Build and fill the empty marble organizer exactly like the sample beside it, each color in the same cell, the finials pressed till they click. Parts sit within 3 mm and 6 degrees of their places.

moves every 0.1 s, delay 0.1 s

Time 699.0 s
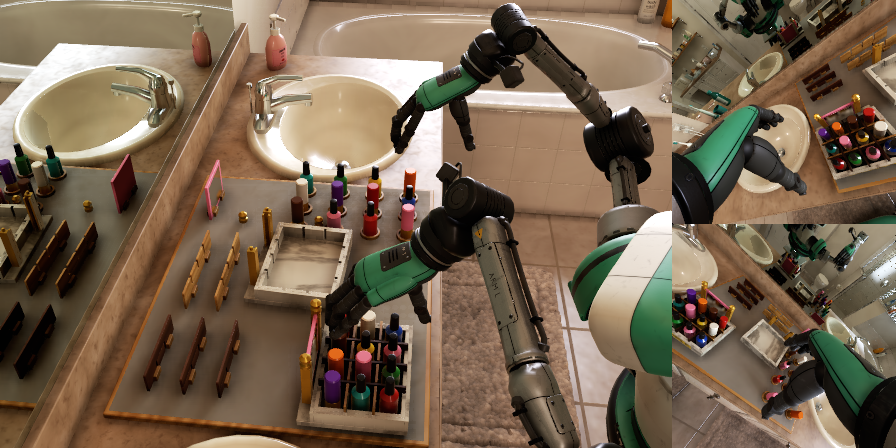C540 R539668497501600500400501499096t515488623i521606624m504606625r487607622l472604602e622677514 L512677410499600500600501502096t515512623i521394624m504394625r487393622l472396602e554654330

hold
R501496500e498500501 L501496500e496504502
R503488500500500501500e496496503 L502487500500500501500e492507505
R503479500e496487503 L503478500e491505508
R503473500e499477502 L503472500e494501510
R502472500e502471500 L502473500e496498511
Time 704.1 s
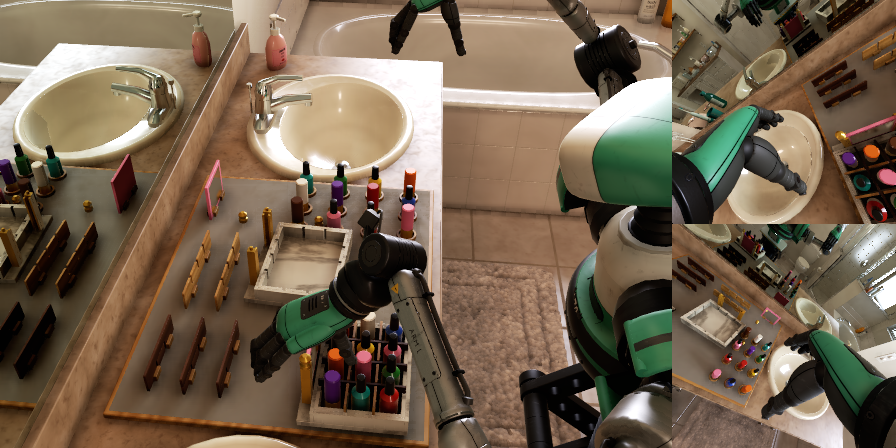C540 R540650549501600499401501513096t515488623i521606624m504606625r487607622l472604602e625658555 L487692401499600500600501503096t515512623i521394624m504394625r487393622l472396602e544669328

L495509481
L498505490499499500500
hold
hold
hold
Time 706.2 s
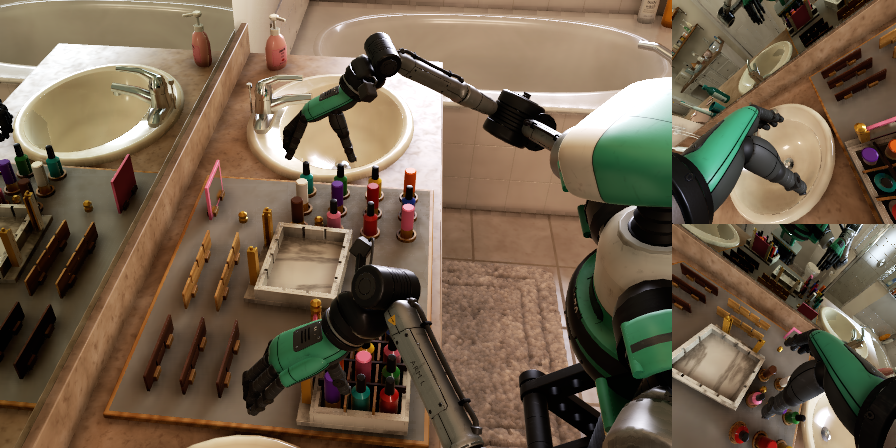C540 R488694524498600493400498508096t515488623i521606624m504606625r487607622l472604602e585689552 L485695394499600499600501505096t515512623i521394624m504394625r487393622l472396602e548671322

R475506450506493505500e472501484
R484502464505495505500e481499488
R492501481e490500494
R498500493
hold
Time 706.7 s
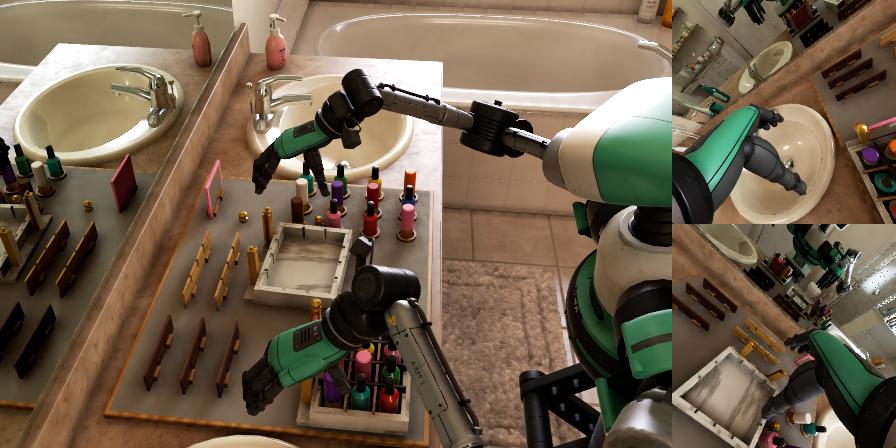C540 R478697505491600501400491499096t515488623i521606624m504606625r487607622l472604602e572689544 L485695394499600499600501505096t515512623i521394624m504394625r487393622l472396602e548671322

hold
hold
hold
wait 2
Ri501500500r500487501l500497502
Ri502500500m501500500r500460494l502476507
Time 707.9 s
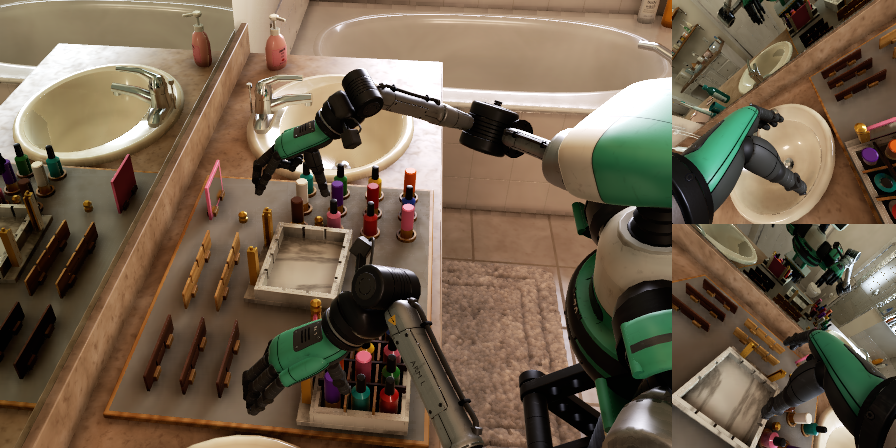C540 R478697505491600501400491499096t515488623i523606624m506606625r490539571l478538568e572690544 L485695394499600499600501505096t515512623i521394624m504394625r487393622l472396602e548671322

R499500500t500501500i500497501m500499500r500501497
R489509499500501501500t500506501i500490501m500493500
R475523498500502502500t500511501i500486501m500488500
R465533497500504503500t500515501i501488500m500488500
R462535497500504504500t500512500i501489500m500488500
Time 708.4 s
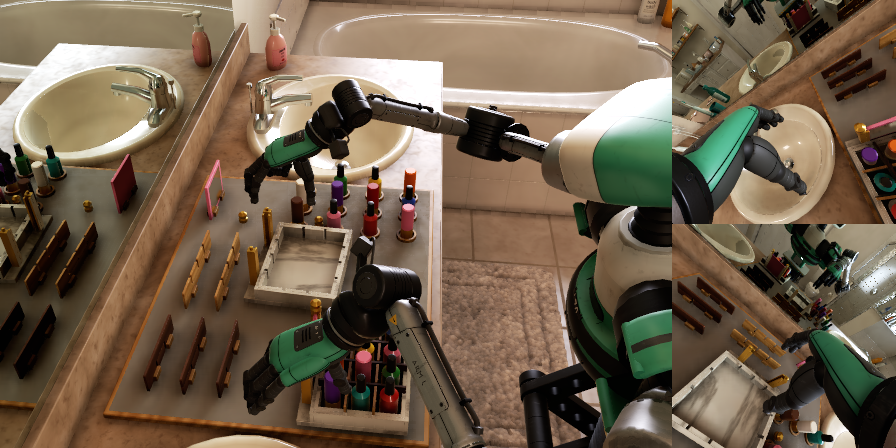C540 R471703504490599501401490501083t515497624i523593626m506597625r490540566l478539560e570691542 L485695394499600499600501505096t515512623i521394624m504394625r487393622l472396602e548671322

R463534497500504504500t500512500i500489500m500488500
R464533498500504504500t500513500i500489500m500488500
R466530498501504504500t500513500i500489500m500488500
R470527498501504503500t500510500i500488500m500488500
R477521498501503503500t500509500i500487500m500488500
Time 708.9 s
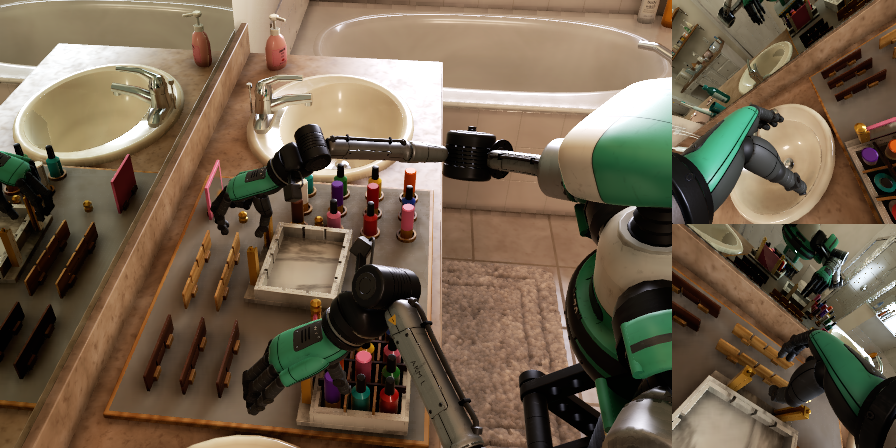C540 R452720503484599502402484508044t515517624i524575626m506578625r490540566l478539560e561698533 L485695394499600499600501505096t515512623i521394624m504394625r487393622l472396602e548671322

R483515498500502503500t500509500i500494500m500489500
R490508499t500509500i500496500m500495500
R497503500500501501500t500504500m500496500
R500500500i500497500
Rt501509497i499494498m500494498r500500499l500501498
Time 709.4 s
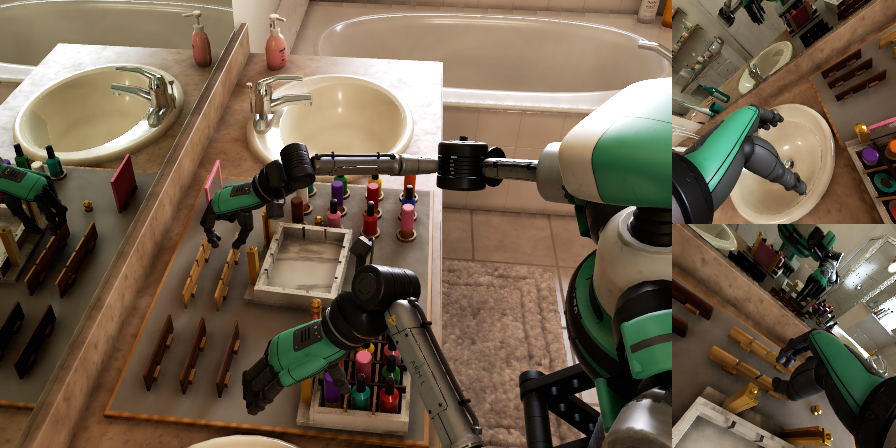C540 R446725503481598503402481511022t515528625i524565626m506565626r490540566l478539560e558699528 L485695394499600499600501505096t515512623i521394624m504394625r487393622l472396602e548671322

Rt500501500i500500499m500499500r500499500l500500499
Ri500502500m500501500
Rr500500501
hold
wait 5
R501510501
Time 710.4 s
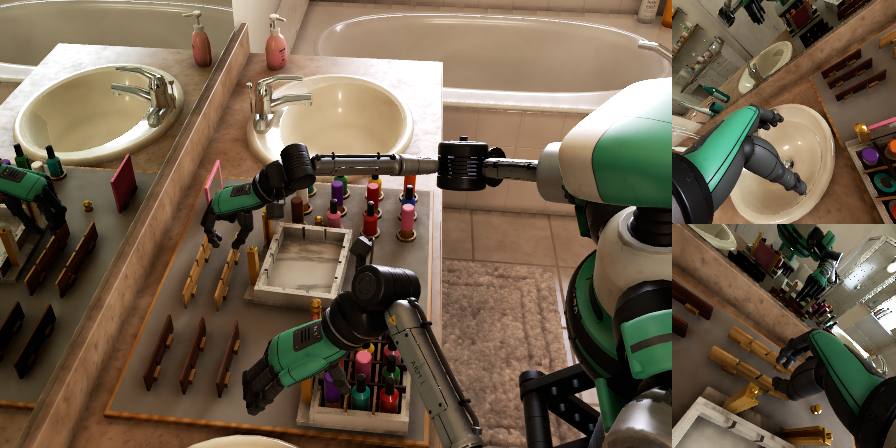C540 R446726503481598503402481511020t515529625i524564625m506564625r490540566l478539559e558700528 L485695394499600499600501505096t515512623i521394624m504394625r487393622l472396602e548671322

R502520502t500504500i500498500m500498500e504504502
R502523502t500506500i500496500m500496500
R501517501t500506500i500496500m500496500
R500514500t500505500i500495500m500495500
R500508500t500505500i500495500m500495500
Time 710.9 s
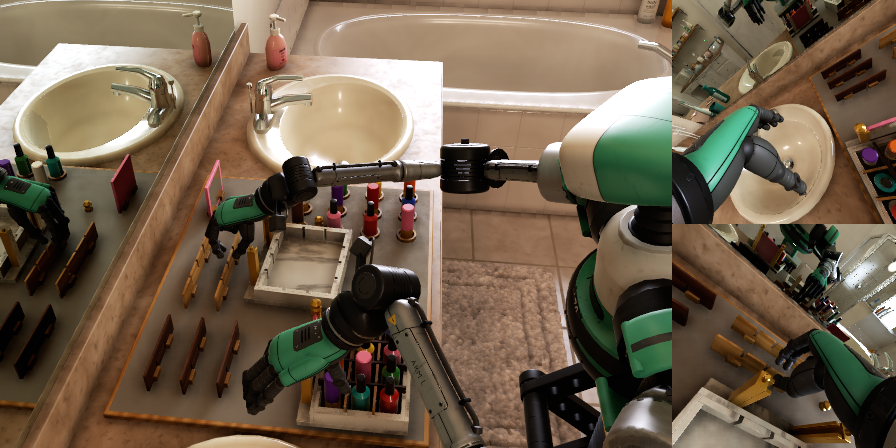C540 R447734503481598503402481511011t515534625i524561625m506561625r490540566l478539559e560702528 L485695394499600499600501505096t515512623i521394624m504394625r487393622l472396602e548671322

R500504500t500505500i500495500m500495500
Rt500505500i500495500m500495500
Rt500500499i500495500m500498500
Rt501510496i499496498m500496498r500500499
Rt503530486i497488494m499488493r500500497l501501498
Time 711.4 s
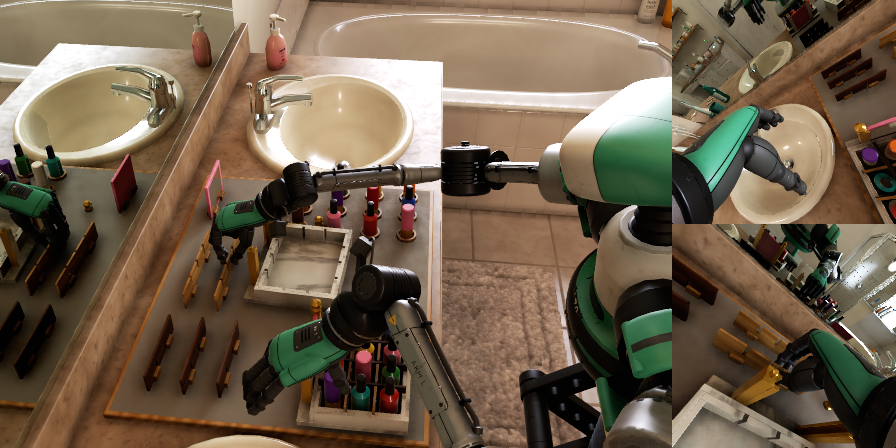C540 R447736503481598503402481511001t515538625i524555626m506555626r490540566l478539559e560703528 L485695394499600499600501505096t515512623i521394624m504394625r487393622l472396602e548671322

Rt506544474i495481490m498481488
Rt507546469i495477488m498478486r500500497l501501497
Rr500500497
Rt507544470i494477487m497478485r500500497l500500498
Ri495476487r500500497l500500498
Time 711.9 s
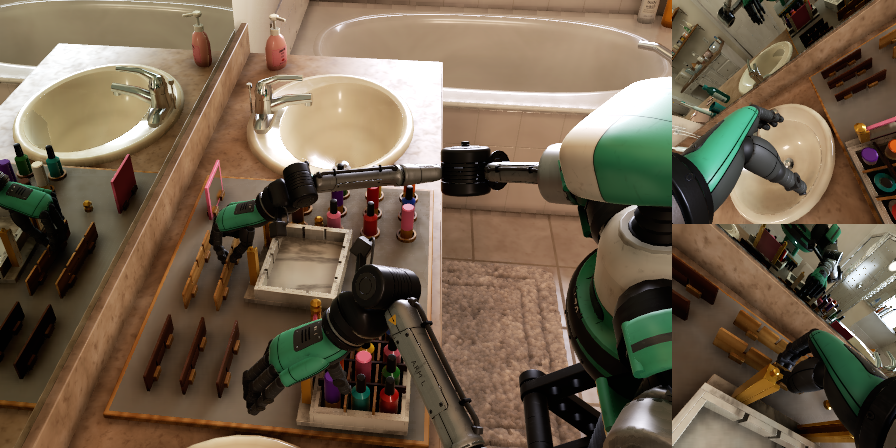C540 R447736503481598503402481511000t515542624i523554625m507554625r490540562l479540556e560703528 L485695394499600499600501505096t515512623i521394624m504394625r487393622l472396602e548671322

Rr500500497l500501498
hold
Rr500501498l500501498
hold
R500497499
R500487499r500501498l500501498
R500475500
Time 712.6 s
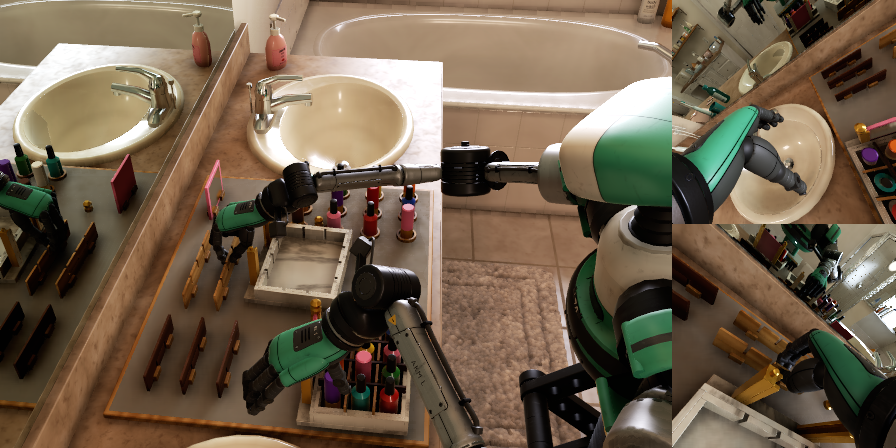C540 R447736503482598503402481511000t515542624i524554625m507554625r490541558l478541552e560703528 L485695394499600499600501505096t515512623i521394624m504394625r487393622l472396602e548671322

R503462501
R507453500500501501500r499502499
R515449500
R524451502500501501500e508484517
R536461503
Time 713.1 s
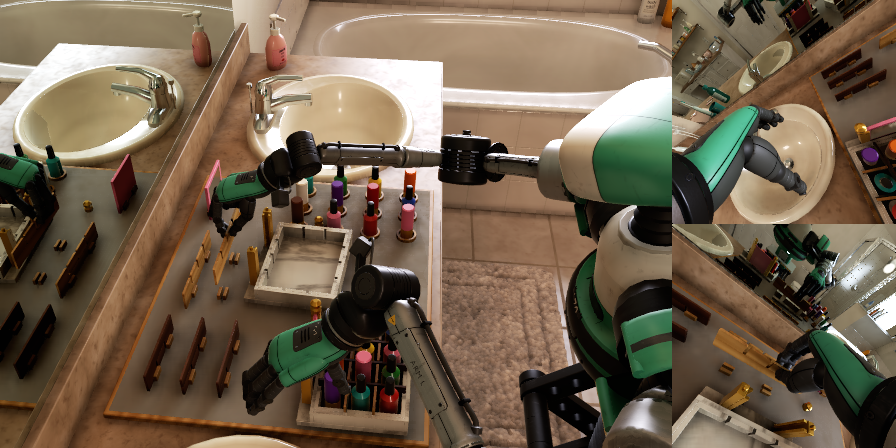C540 R450716503480598503403480512000t515542624i524554625m507554625r490543555l478542550e559697530 L485695394499600499600501505096t515512623i521394624m504394625r487393622l472396602e548671322

R547475503500501500500
R554490503500501501500
R556503503
R554516503499501500500
R549526502499501500500
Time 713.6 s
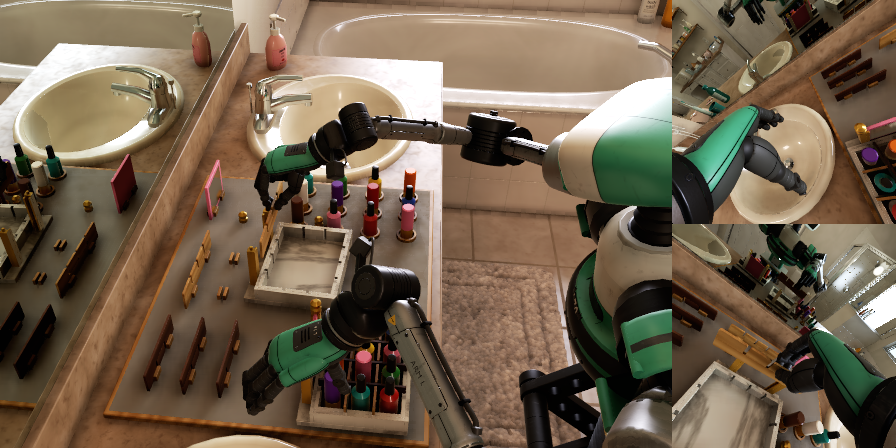C540 R473705505477597504404477513000t515542624i524554625m507554625r490543555l478542550e574695544 L485695394499600500600501505096t515512623i521394624m504394625r487393622l472396602e548671322

R537535501e539498518
R523538501
R511533501
R504525500
R501513500500501500500
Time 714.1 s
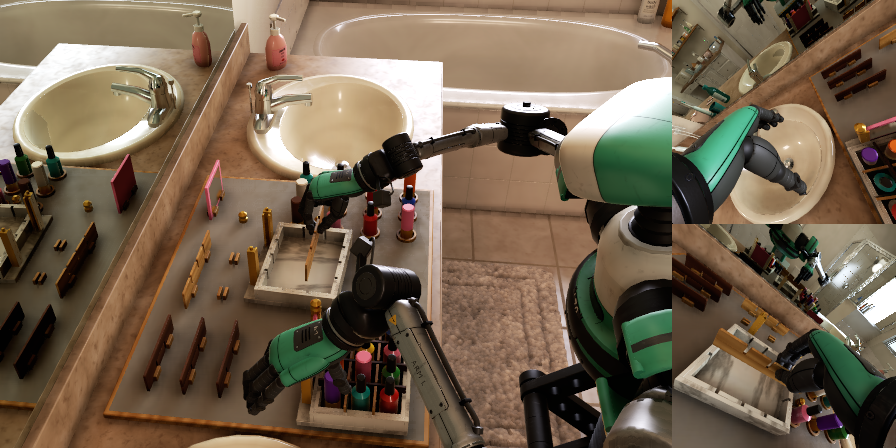C540 R489721506477597503404477515000t515542624i524554625m507554625r490543555l478542550e591695552 L485695394499600500600501505096t515512623i521394624m504394625r487393622l472396602e548671322

hold
R501500500
hold
hold
Rt508543471m497477484
hold
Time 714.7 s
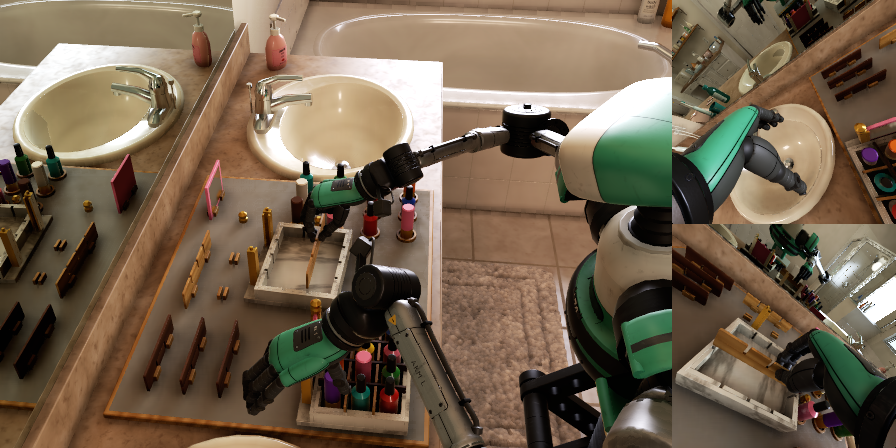C540 R490724506477597503404477515000t515542624i524554625m507554625r490543555l478542550e592696552 L485695394499600499600501505096t515512623i521394624m504394625r487393622l472396602e548671322

hold
R500501500500500498500
R500503500500501497500
R500505500
R500506500
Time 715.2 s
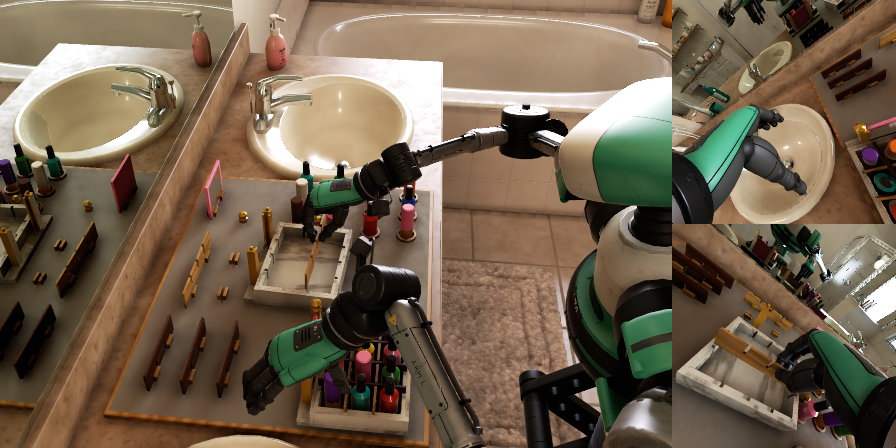C540 R490725506479598503404479516000t516542624i524554625m507554625r490543555l478542550e591697552 L485695394499600499600501505096t515512623i521394624m504394625r487393622l472396602e548671322

R500506500
R500505500
R500504500
R500504500
hold
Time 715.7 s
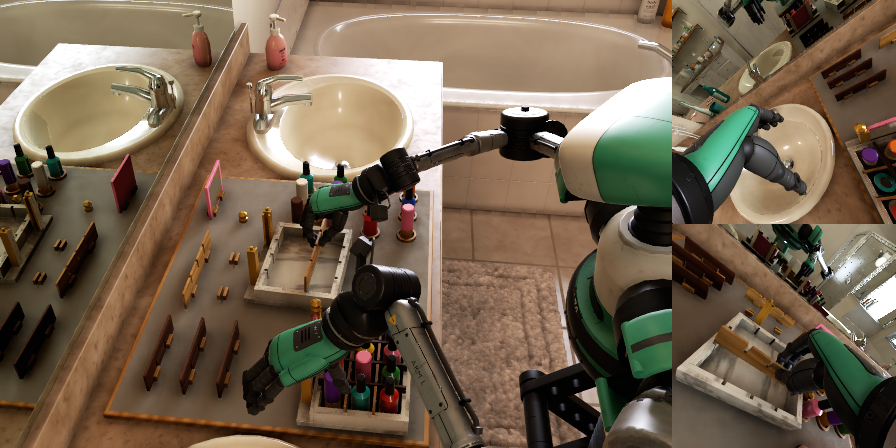C540 R490728506479598503404479516000t516542624i524554625m507554625r490543555l478542550e592697552 L485695394499600499600501505096t515512623i521394624m504394625r487393622l472396602e548671322

hold
hold
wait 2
R500497499
R500494499
R500493500500500500500
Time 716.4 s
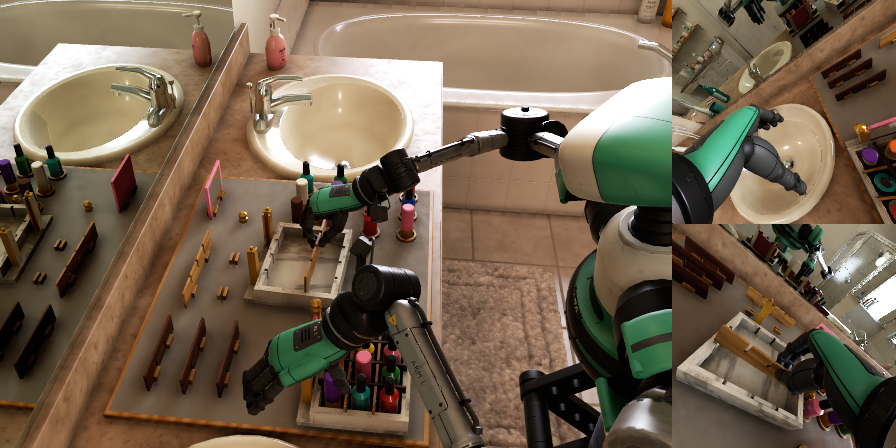C540 R490728506479598503404479516000t516542624i524554625m507554625r490543555l478542550e592697552 L485695394499600499600501505096t515512623i521394624m504394625r487393622l472396602e548671322

R500493500
hold
hold
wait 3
R501501500499499498500
R501502501499498497500
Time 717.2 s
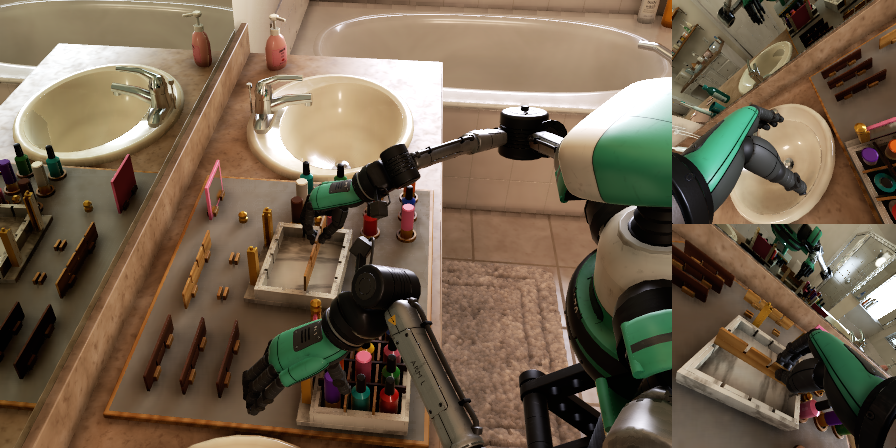C540 R490726506479598503404479516000t516542624i524554625m507554625r490543555l478542550e591697552 L485695394499600499600501505096t515512623i521394624m504394625r487393622l472396602e548671322

R500503501
R500504500500499499500
R500505500
R500504500
hold
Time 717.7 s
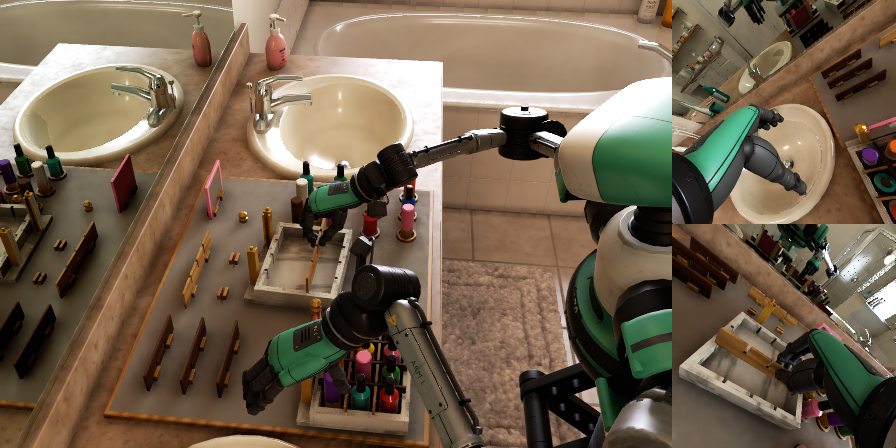C540 R490728506483598502403483514000t516542624i524554625m507554625r490543555l478542550e591697552 L485695394499600499600501505096t515512623i521394624m504394625r487393622l472396602e548671322

hold
R501500500
hold
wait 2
R500502500
R500506500t507543472
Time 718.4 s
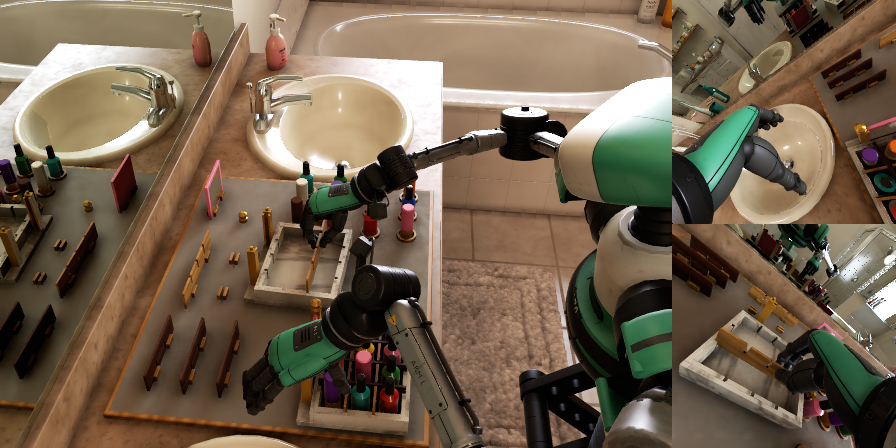C540 R490729506483598502403482514000t516542624i524554625m507554625r490543555l478542550e591697552 L485695394499600499600501505096t515512623i521394624m504394625r487393622l472396602e548671322

R500509500
R500510500
R500508500
R500506500
hold
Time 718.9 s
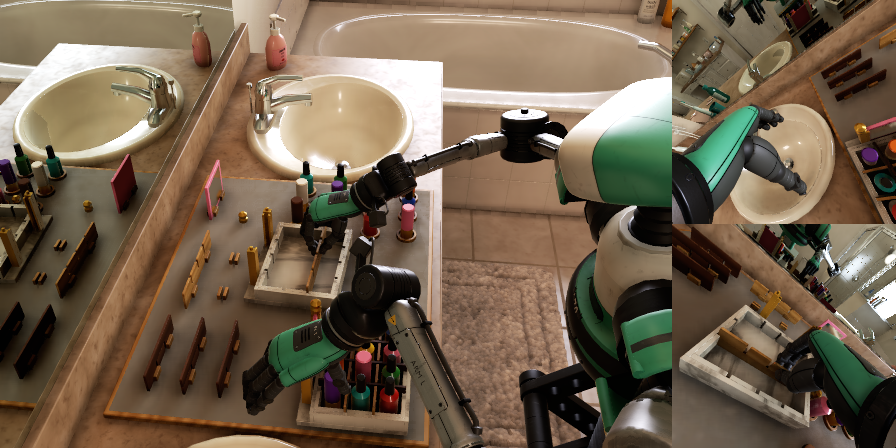C540 R490733506483598502403483514000t516542624i524554625m507554625r490543555l478542550e592698552 L485695394499600499600501505096t515512623i521394624m504394625r487393622l472396602e548671322

hold
hold
Rt505534481i496481490m498482489
Rt501512496i499493498m499494497
Rt500499500i501500500m500501500
Ri501501500
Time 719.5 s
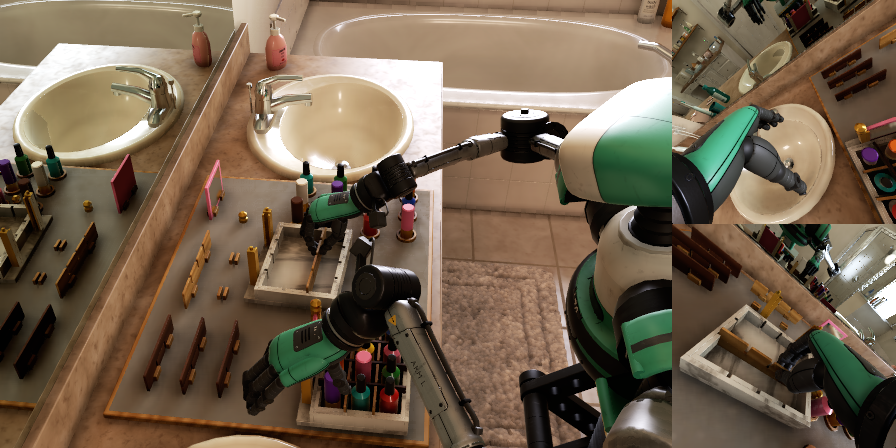C540 R490733506482598502403482514000t515541624i522555625m506554625r490543555l478542550e592699552 L485695394499600500600501505096t515512623i521394624m504394625r487393622l472396602e548671322

Rt500499499i500502499m500501499
Rt500499499i500502499m500502499
Rt500494500i501506500m500506500r500499501l500499501
Rt500492501i500506501m500507501r500499502l501497503
Rt500494501i500503501m500504501r500498506l500499504
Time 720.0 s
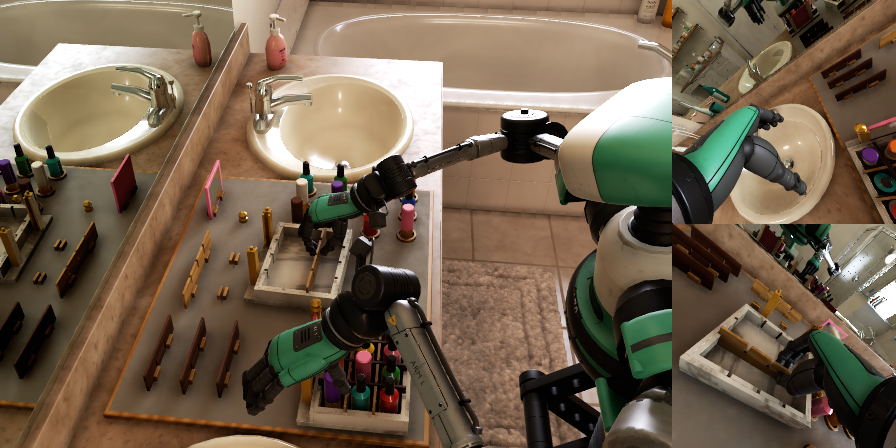C540 R490734506483598502403483514006t515537623i524559625m506558624r490543556l478542551e592699552 L485695394499600499600501505096t515512623i521394624m504394625r487393622l472396602e548671322

Rt500498500m500500501r500499504l501499506
R500498500i500499500m500499500r500499507l501499505
R500489500l500500503
R499478500t500497501i500502500m500503500r500499503l500500502
R489472499t500497500m500503500r500500502
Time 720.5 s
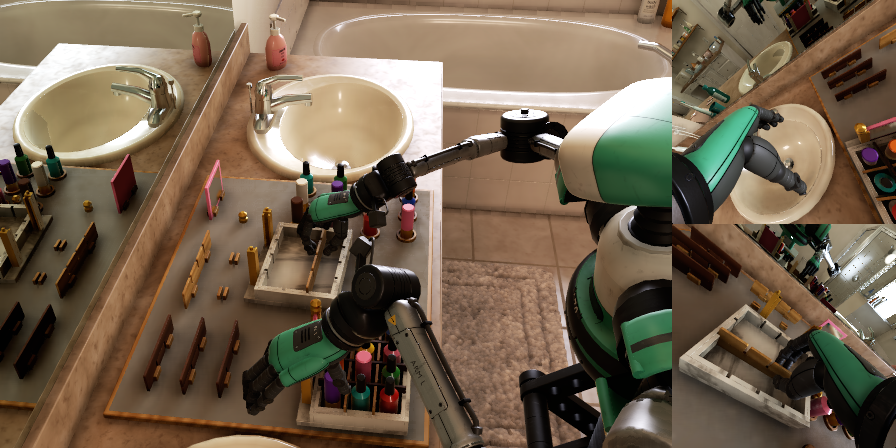C540 R490732506483598502403482514014t515532624i524562626m506562625r490540564l478539558e592698552 L485695394499600499600501505096t515512623i521394624m504394625r487393622l472396602e548671322

R477473499i500502500e476498492
R463481499l501500501
R454491499500499500500
R450499499
R450503499501499501500
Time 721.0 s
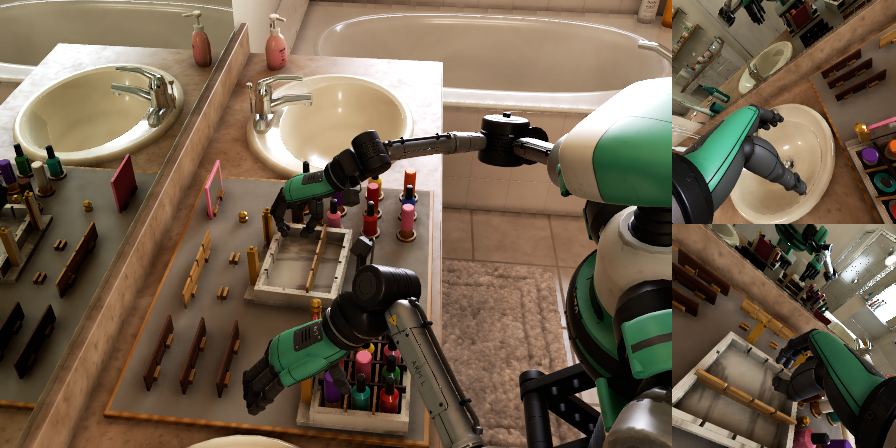C540 R476721506483599502402483514020t515529624i524564626m506564625r490540566l479539559e579699546 L485695394499600499600501505096t515512623i521394624m504394625r487393622l472396602e548671322

R450505499
R450506499
R450506500
R452506500501499501500
R457505500
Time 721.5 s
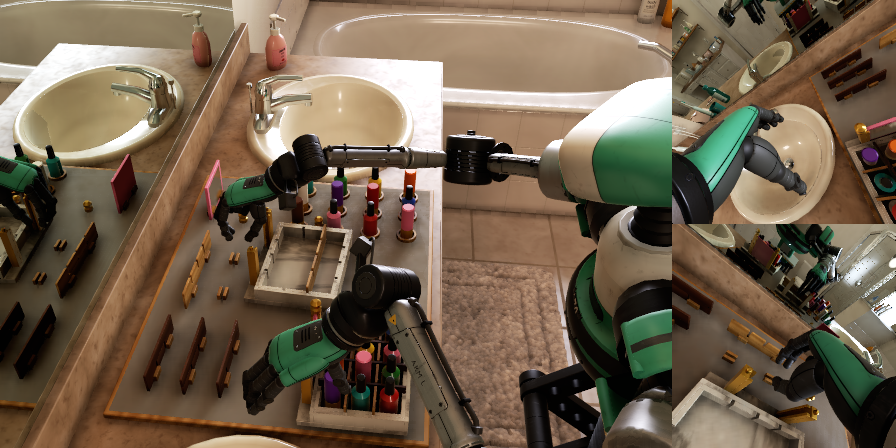C540 R450723505483599502402483512020t515529624i524564626m506564625r490540566l479539560e560699530 L485695394499600499600501505096t515512623i521394624m504394625r487393622l472396602e548671322

R463504499
R472503500
R481502500
R490501501
hold
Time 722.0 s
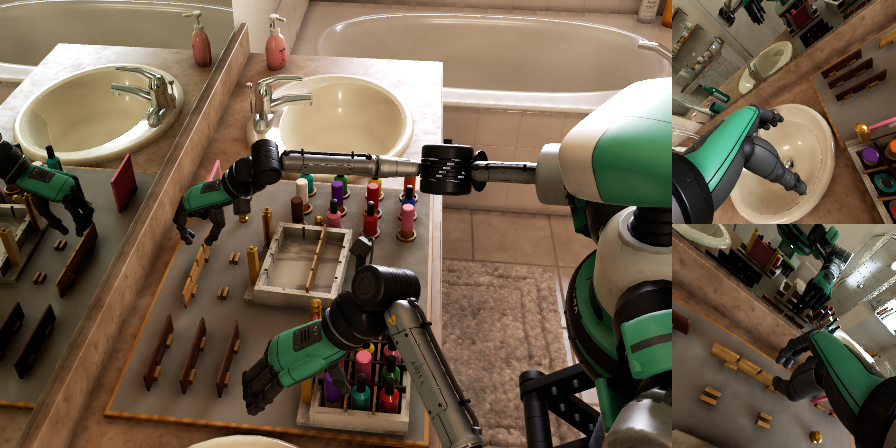C540 R432725505483599502402483511020t515529624i524564626m506564625r490540566l479539560e548693515 L485695394499600499600501505096t515512623i521394624m504394625r487393622l472396602e548671322

hold
R500500501500500501500
hold
hold
hold
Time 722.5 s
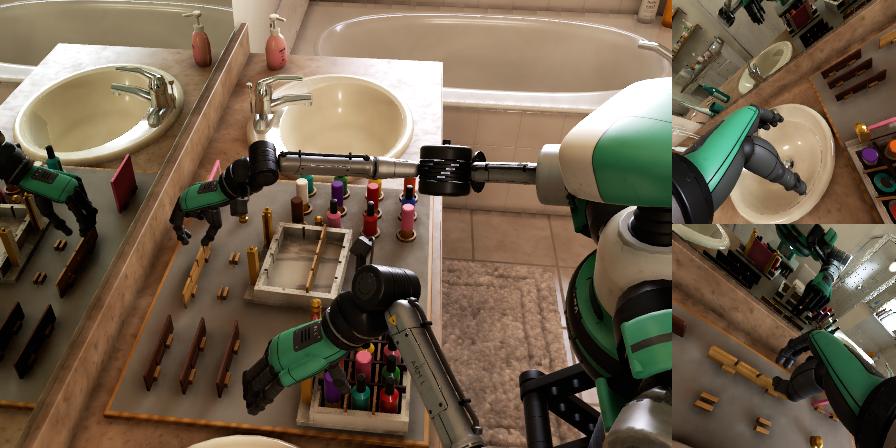C540 R431725505482598503402482511020t515529624i524564626m506564625r490540566l479539560e547693514 L485695394499600499600501505096t515512623i521394624m504394625r487393622l472396602e548671322

R501511500
R501522501t500502500i500496499m500497500
R501524501t500504500i500494499m500495500
R500518500i500495500m500495500
R500513500t500503500i500496500m500495500
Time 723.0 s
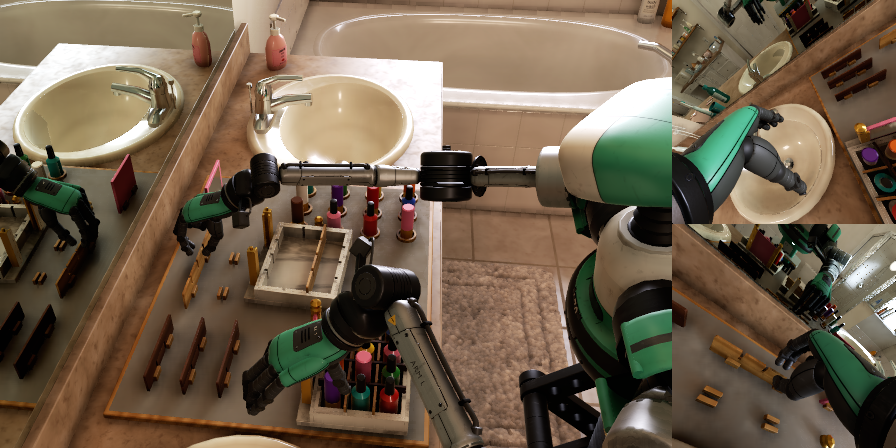C540 R432733505482598503402482511013t515532624i524559625m506561625r490540566l479539560e548696514 L485695394499600499600501505096t515512623i521394624m504394625r487393622l472396602e548671322

R500509500t500503500i500496500m500495500e501500501
Rt500503500i500495500m500495500e501498501
Rt500503500i500496500m500495500
R501500500t499503500i500495500m500495500
Rt499502500
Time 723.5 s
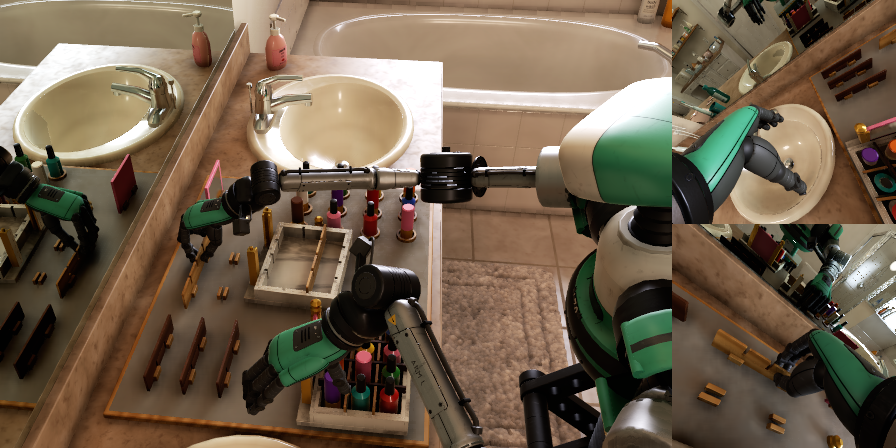C540 R431736505482598503402481511002t516536624i524553625m506553626r490540566l479539560e548696513 L485695394499600499600501505096t515512623i521394624m504394625r487393622l472396602e548671322

Rt502517493i498492496m499492495r500500498l500500499
Rt505534482i495485491m498485489r500500497l500500497
Rt507545470i494479487m498479485r500500497
Rt507542473i496478488r500500497l501500497
Ri498477487r500500497
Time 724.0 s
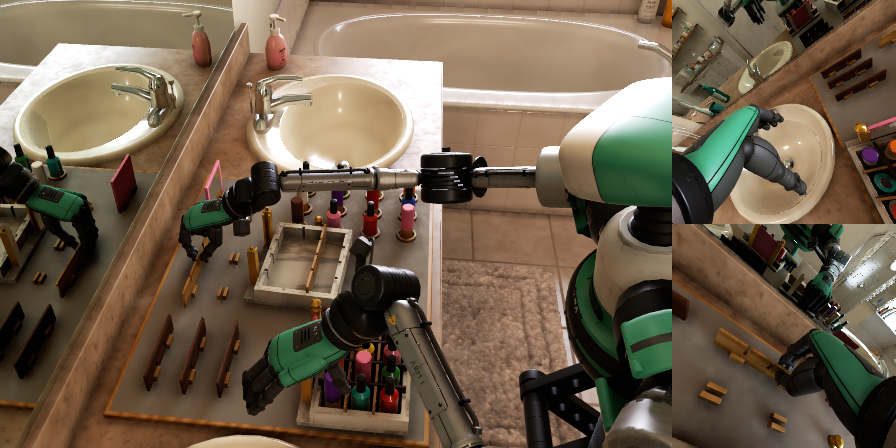C540 R432736505482598503402482511000t515540623i521552624m506552625r490540563l479540557e548696513 L485695394499600499600501505096t515512623i521394624m504394625r487393622l472396602e548671322

Ri496477487m498478485r500500497l501501498
Rr500500497l500501498
hold
Rr500501497l500500498
hold
R500498500r500501498l500501498
R500489500
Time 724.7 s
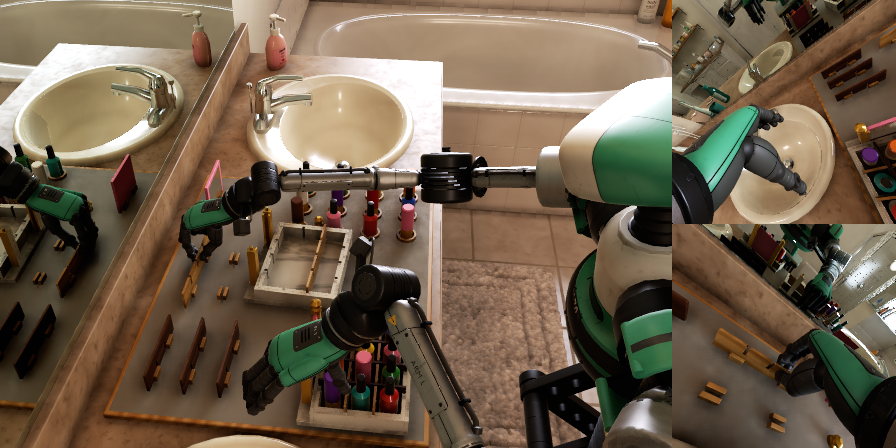C540 R432736505482598503402482511000t515540623i523552625m506552625r490541558l479541553e548696513 L485695394499600499600501505096t515512623i521394624m504394625r487393622l472396602e548671322

R501477500
R503465500r500501499
R506458500
R513454500500501500500
R522455501
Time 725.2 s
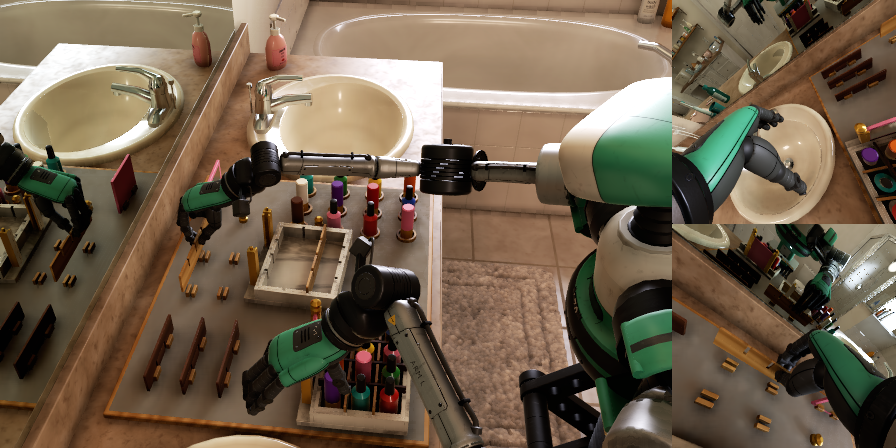C540 R433723505482598503402481511000t515540623i523552625m506552625r490542556l478542551e548692516 L485695394499600499600501505096t515512623i521394624m504394625r487393622l472396602e548671322

R533461502500501500500
R541470502500501500500e523500534
R548481503500502500500
R551490503
R553500502
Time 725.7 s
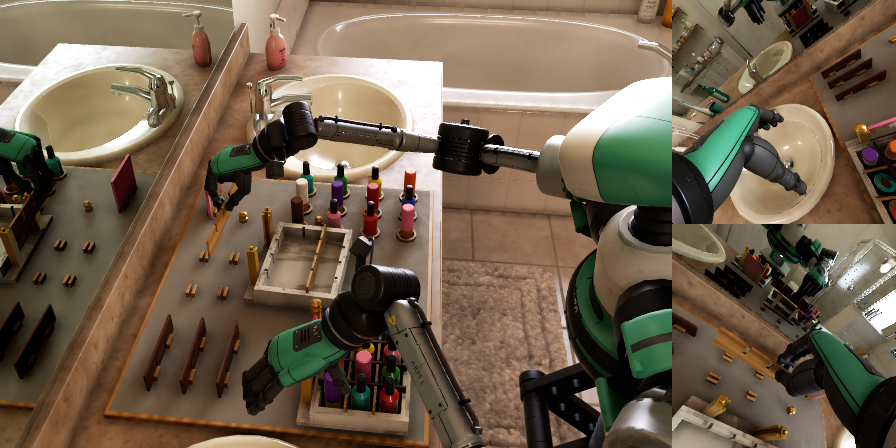C540 R450705506480598504403480514000t515540623i523552625m506552625r490542556l478542551e558692531 L485695394499600500600501505096t515512623i521394624m504394625r487393622l472396602e548671322

R552507502499501499500
R547519502
R539529502500501499500e536506522
R527535501500501499500e528505515
R515536501t505540474r499501499
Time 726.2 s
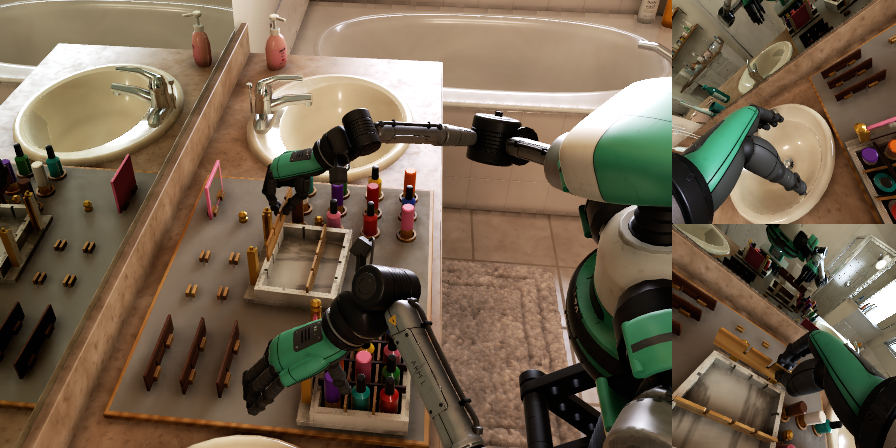C540 R475711507480598504403480516000t515540623i523552625m506552625r490542556l478542551e577696545 L485695394499600500600501505096t515512623i521394624m504394625r487393622l472396602e548671322

R506530500
R502521500
R501511500
hold
hold
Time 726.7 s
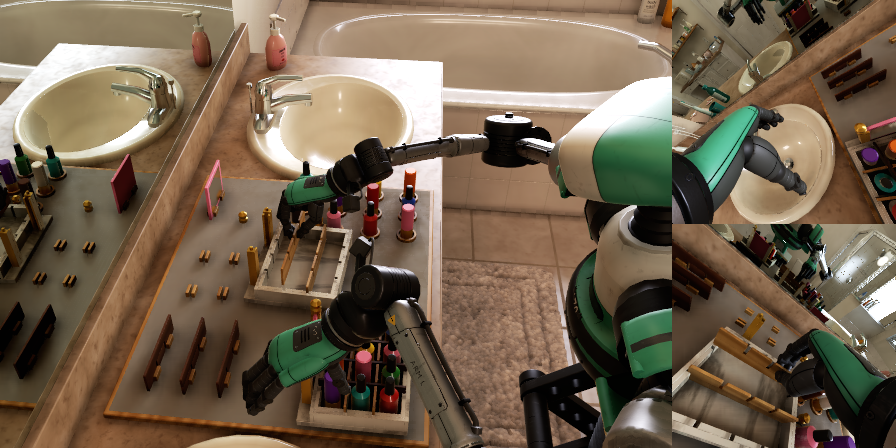C540 R479725508481598504403480516000t515540623i522552625m506552625r490543556l478542551e583699548 L485695394499600499600501505096t515512623i521394624m504394625r487393622l472396602e548671322

hold
hold
R500502500
R499504500500499500500
R500506500
R500506500
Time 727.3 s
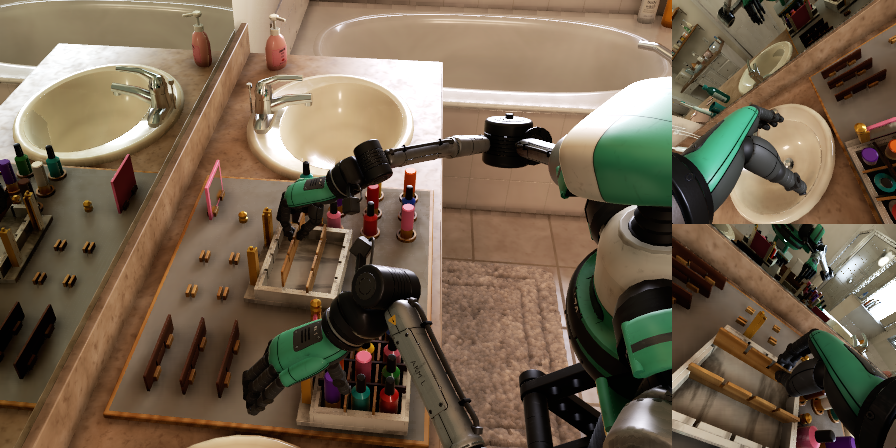C540 R479726508481598504403481516000t515540623i522552625m506552625r490543556l478542551e583699548 L485695394499600499600501505096t515512623i521394624m504394625r487393622l472396602e548671322

R500505500
R500505500
R500505500
R501504500
hold
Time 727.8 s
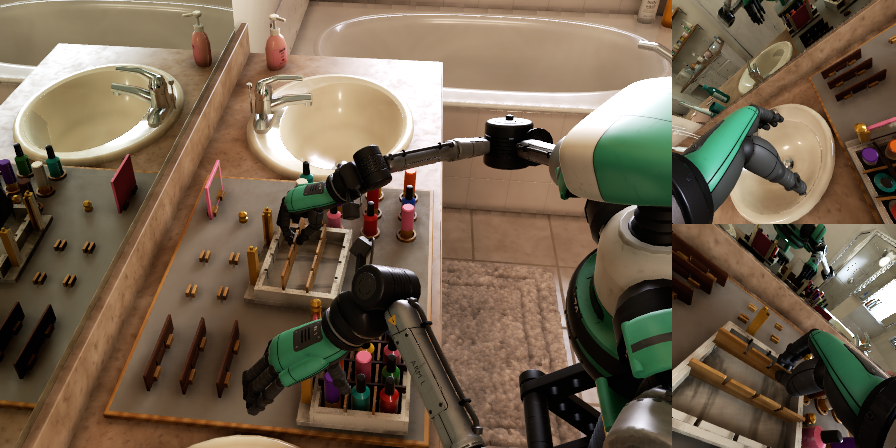C540 R478729508481598504403481515000t515540623i522552625m506552625r490543556l478542551e583700548 L485695394499600499600501505096t515512623i521394624m504394625r487393622l472396602e548671322

hold
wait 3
R500502500
R499505500
R500508500
R500509500
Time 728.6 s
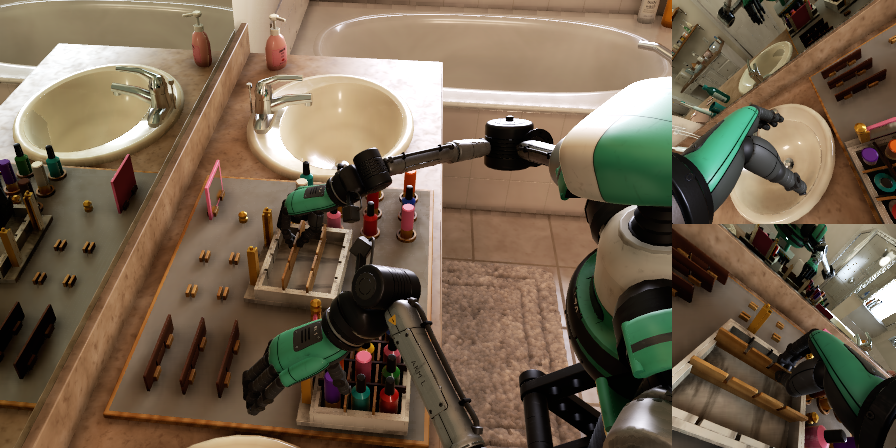C540 R478731508481598504403481515000t515540623i522552625m506552625r490543556l478542551e584701547 L485695394499600499600501505096t515512623i521394624m504394625r487393622l472396602e548671322

R500508500
R500506500t505540475i495478488m498477485
R500503500
hold
hold
